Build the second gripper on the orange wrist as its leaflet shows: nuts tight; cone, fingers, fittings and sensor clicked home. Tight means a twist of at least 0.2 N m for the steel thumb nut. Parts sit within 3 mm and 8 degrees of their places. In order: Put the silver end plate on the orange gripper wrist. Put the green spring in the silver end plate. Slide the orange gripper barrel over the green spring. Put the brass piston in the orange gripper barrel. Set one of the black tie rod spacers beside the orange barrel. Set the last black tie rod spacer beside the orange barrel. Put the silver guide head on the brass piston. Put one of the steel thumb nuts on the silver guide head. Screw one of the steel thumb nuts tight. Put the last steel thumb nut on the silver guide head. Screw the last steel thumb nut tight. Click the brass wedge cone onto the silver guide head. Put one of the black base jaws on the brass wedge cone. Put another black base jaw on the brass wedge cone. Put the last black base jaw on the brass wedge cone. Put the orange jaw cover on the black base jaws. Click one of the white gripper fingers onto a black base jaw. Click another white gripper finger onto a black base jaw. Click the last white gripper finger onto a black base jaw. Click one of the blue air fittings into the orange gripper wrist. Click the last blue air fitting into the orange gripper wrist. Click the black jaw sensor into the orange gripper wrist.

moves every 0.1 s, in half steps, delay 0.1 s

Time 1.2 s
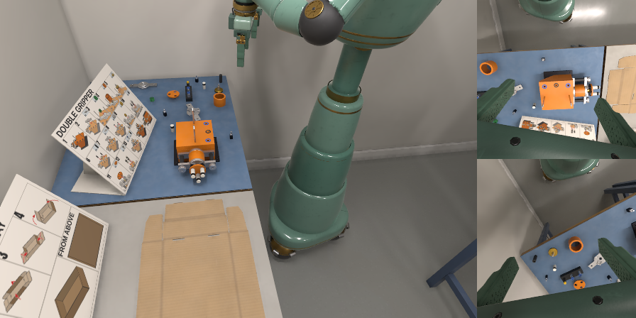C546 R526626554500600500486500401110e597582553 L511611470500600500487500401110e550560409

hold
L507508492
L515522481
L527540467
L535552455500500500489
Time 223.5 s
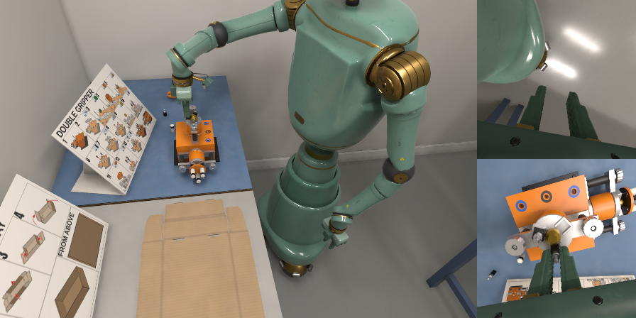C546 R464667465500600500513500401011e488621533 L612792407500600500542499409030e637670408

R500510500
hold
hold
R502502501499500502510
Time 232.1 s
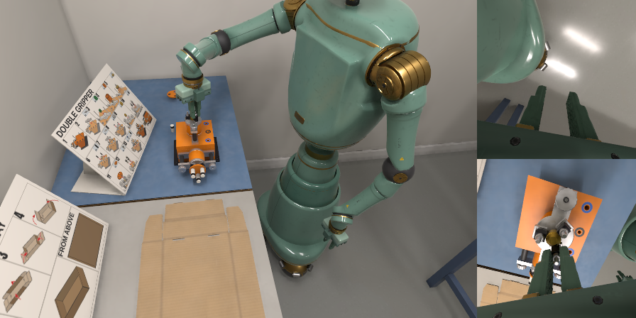C546 R472666462499600499578501562011e491628531 L612792407500600500542499409030e637670408

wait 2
R500500500
R501502498
R501506498
R500510500
R500512500
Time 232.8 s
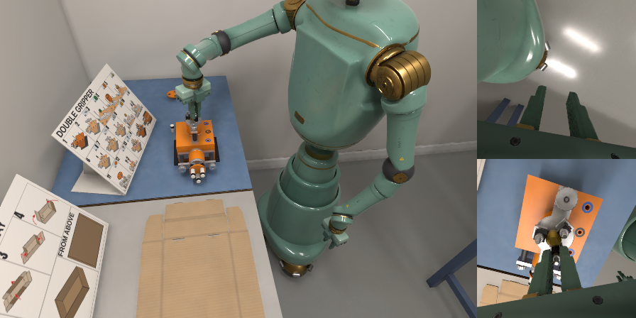C546 R472667462499600499578501562011e491629531 L612792407500600500542499409030e637670408

R502510501
R502506501
hold
hold
R500500500
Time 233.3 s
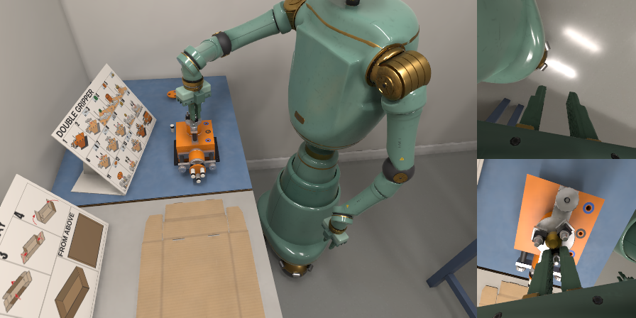C546 R472669462499600499578501562011e492630531 L612792407500600500542499409030e637670408

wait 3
R500500500500500500510
R500500500500500500508
hold
hold
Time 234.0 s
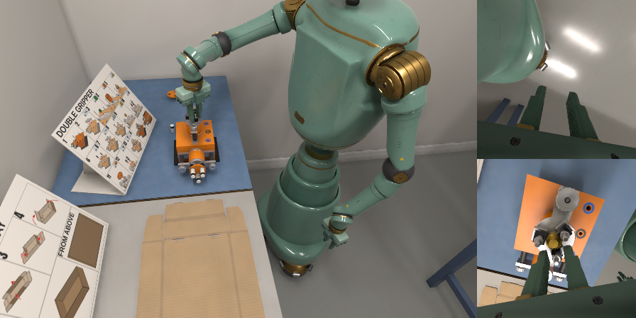C546 R472669462499600499578501562018e492630530 L612792407500600500542499409030e637670408

R502492501
R502476501
R499460506
R493448521
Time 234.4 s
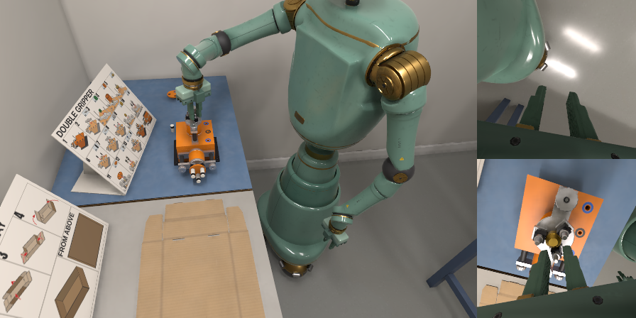C546 R472667462499600499578501562019e491628531 L612792407500600500542499409030e637670408

R483452543501500498504
R470486572
R461518597500500500512e517518578
R456534610e527530581
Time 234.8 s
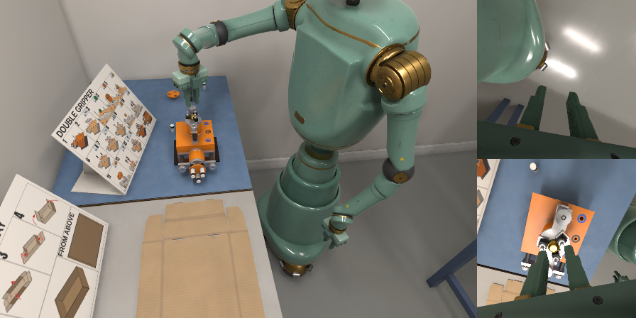C546 R468659471500600499578501562023e489622539 L612792407500600500542500409030e637670408

R455536612502500501517e530524575
R456536610503500499500e531518569
R455536612501500498518e532516563
R454536610
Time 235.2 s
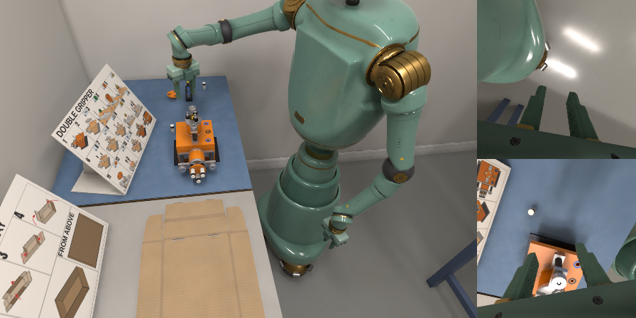C546 R458666496500600499578500562052e496628556 L612792407500600500542499409030e637670408

R454536611502500501505
R456536610
R456534610
R454534610
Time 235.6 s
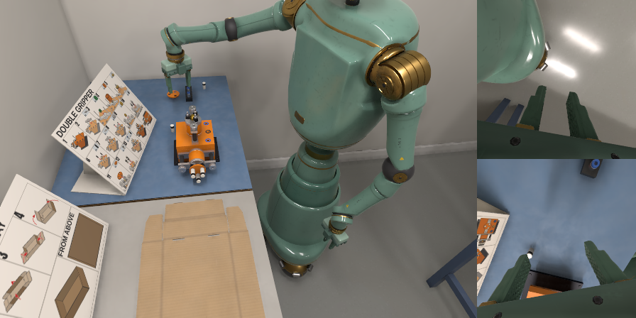C546 R449675520501600500578500562075e502629567 L612792407500600500542499409030e637669408

R457534604
R461534597502502501500
R464534587
R469534574
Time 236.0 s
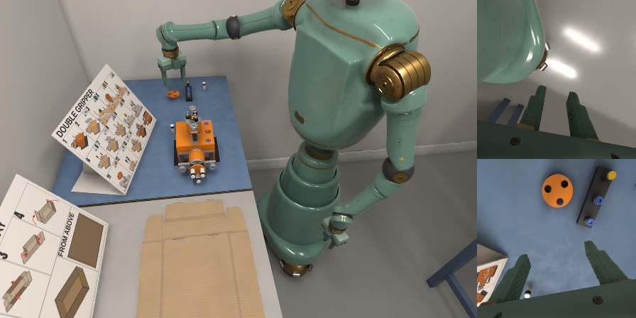C546 R439682543501600500579499562075e505629571 L612792407500600500542499409030e637669408

R476536557
R483540541
R486538526
R491532513
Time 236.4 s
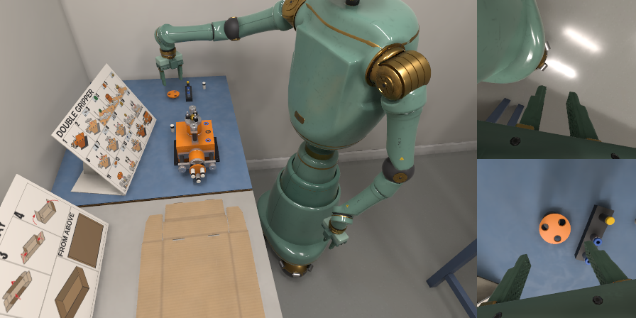C546 R434690557501600500579499562075e504630569 L612792407500600500542499409030e637669408

R496524503
R501514498
R501504498
hold
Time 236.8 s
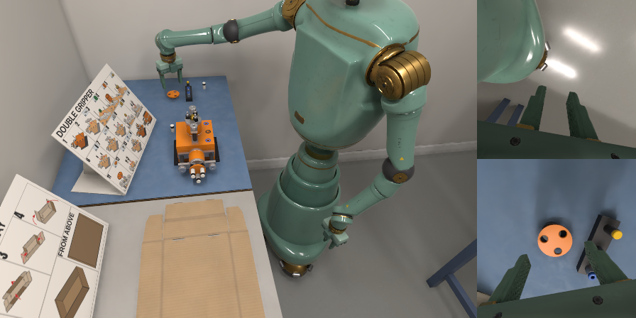C546 R433696559501600500579499562075e504632567 L612792407500600500542499409030e637670408

hold
hold
R496520498
R496540498
R497546496497500501500
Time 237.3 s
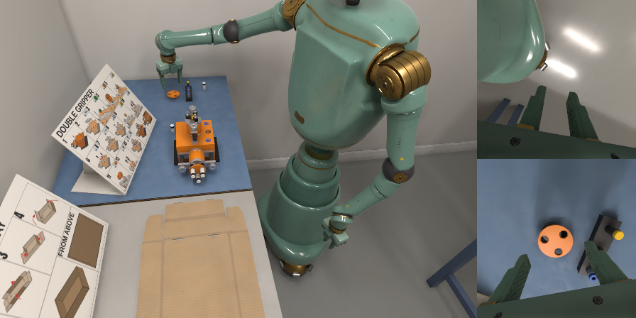C546 R433697559500600501579499561075e504632566 L612792407500600500542499409030e637669408

R498542499
R500532500
R500522500
R500512500
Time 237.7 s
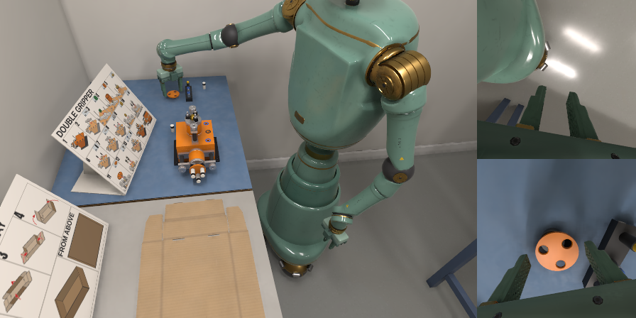C546 R432707558500600499579500561075e502635562 L612792407500600500542499409030e637670408

R500506500
hold
hold
R500500500500500500460
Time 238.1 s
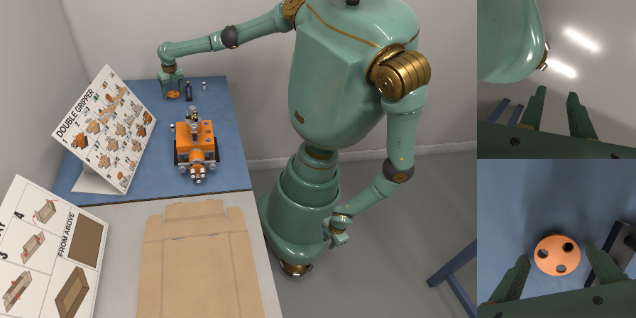C546 R432709558500600499579500561075e502635561 L612792407500600500542499409030e637670408

R502500501500500500460
R500498500500500500460
R500498500500500500490
R500498500500500500490
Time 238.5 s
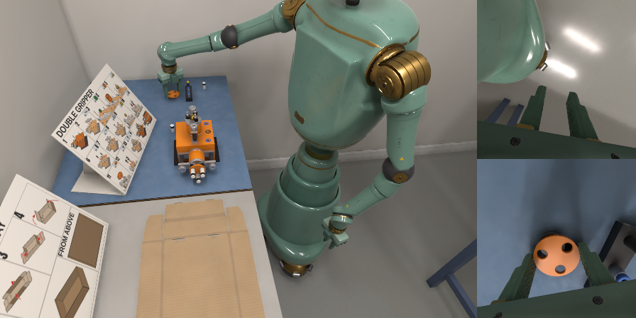C546 R432709558500600499579500561058e502635561 L612792407500600500542499409030e637670408

R502500501500500500490
hold
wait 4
R501478498
R502456496
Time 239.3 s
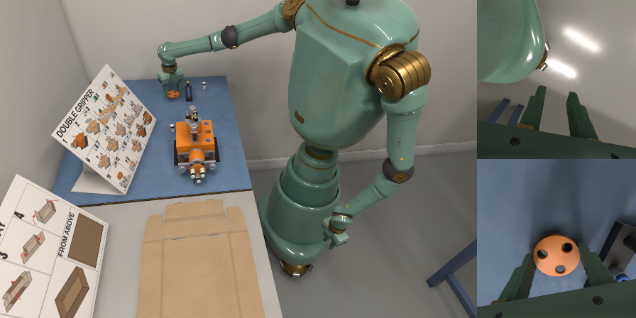C546 R432708558500600499579500561058e502635561 L612792407500600500542499409030e637670408

R507438488
R513432471
R524434443501500498500
R534444416
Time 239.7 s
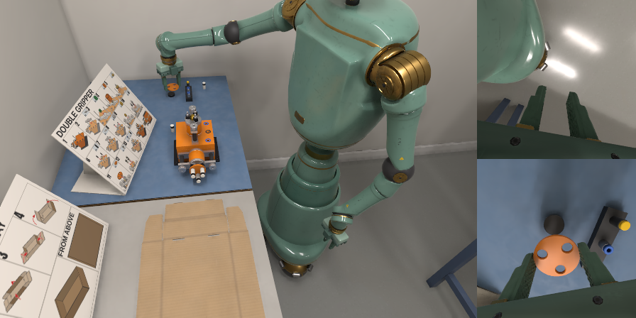C546 R434695554499600500579501561058e505633567 L612792407500600500542499409030e637669408

R541448399
R544450394498502499500
R545450392
R545450392499502497500
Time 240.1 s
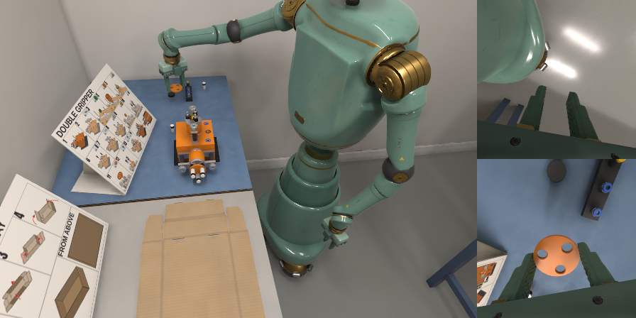C546 R443684532499600500580501561058e506633569 L612792407500600500542499409030e637670408

R543450391
R543450391
R543450391498502499500e469490452
R544450394e468488446
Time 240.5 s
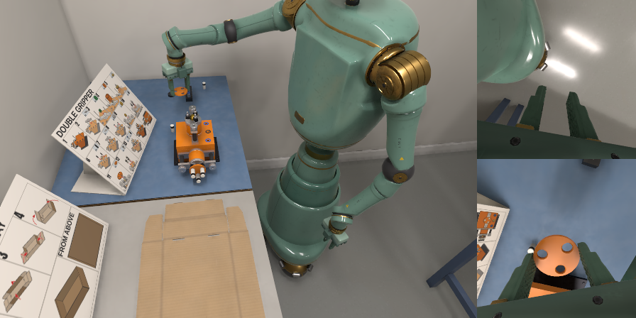C546 R452673510500600500580500560058e501630563 L612792407500600500542499409030e637670408

R545450392
R543450396
R538454405499502497500
R534460412
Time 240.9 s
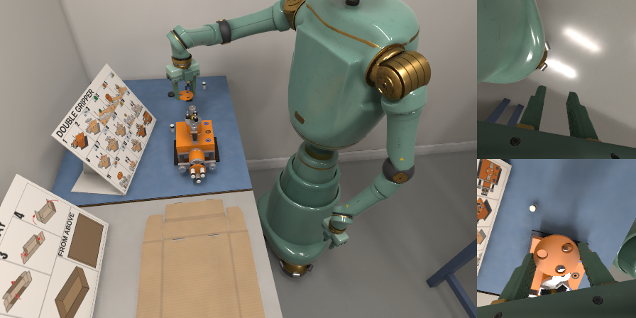C546 R461663487500600500581500559058e494626551 L612792407500600500542499409030e637670408

R530470423
R528480431e488490446
R523496444e496504452
R519510456
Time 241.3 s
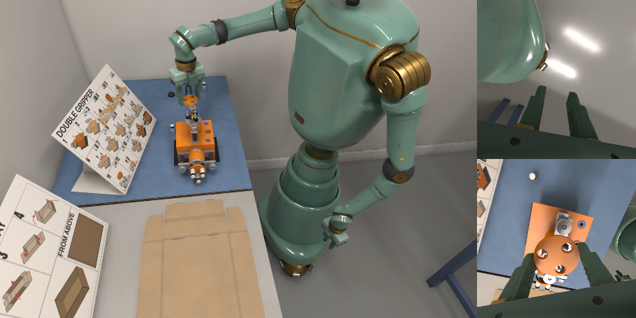C546 R467657470501600500581499559058e489621538 L612792407500600500542499409030e637670408

R512520474499500502500
R506522489
R501514498
R500504500
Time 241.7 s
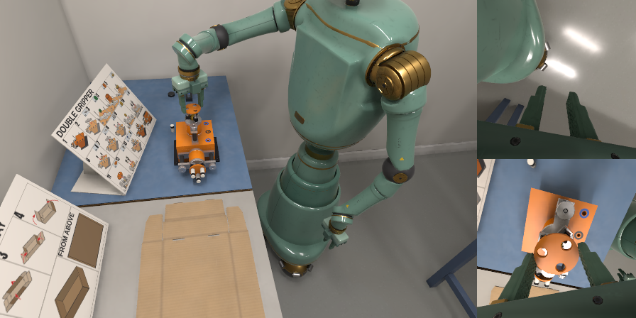C546 R469661466500600500581500558058e490624533 L612792407500600500542499409030e637670408

hold
hold
R500500500
R501504498499502497500
R501506498
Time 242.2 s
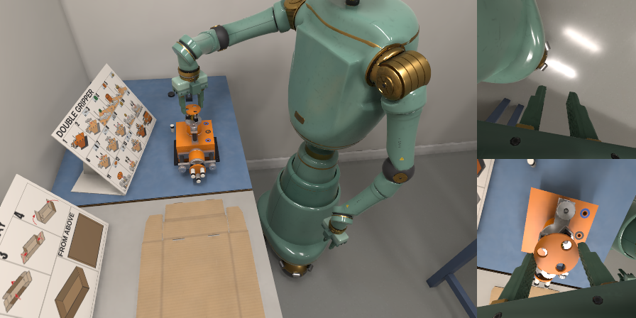C546 R469662466500600500581500558058e490625533 L612792407500600500542499409030e637670408

R500508500498502499500
R500510500
R502510501
R502510501
